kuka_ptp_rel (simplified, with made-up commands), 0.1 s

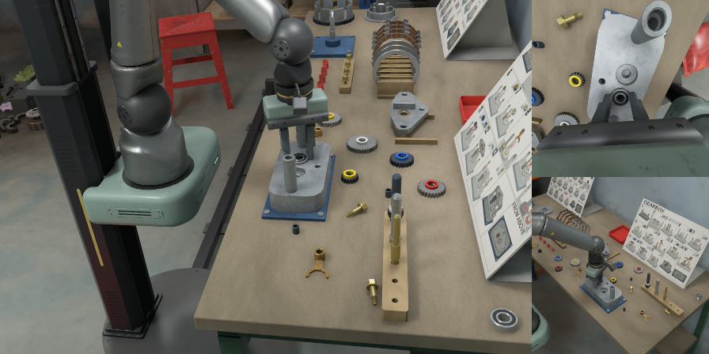R joints 30 4 11 124 -1 52 52, 389 -124 57, 0 0 -100, -94 -34 0, 33. Torso joints 342. Camera 550 -1071 638, -20 81 -55, 98 18 -9

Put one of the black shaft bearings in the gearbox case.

GRIP(43.3)
